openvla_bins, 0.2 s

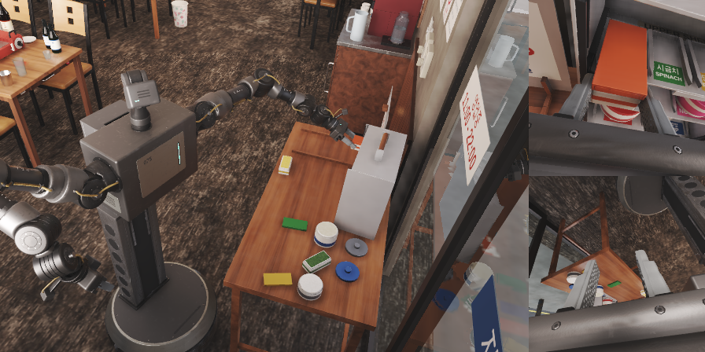R -448 293 1170, 19 44 88, -82 -42 39, 46. L 419 -156 1960, 79 61 11, -36 60 -72, 54. Base. Camera 1411, 7 -75 -66

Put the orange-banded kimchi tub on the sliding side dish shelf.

128 128 128 128 128 128 107 140 133 126 128 128 128 101 128 128 128
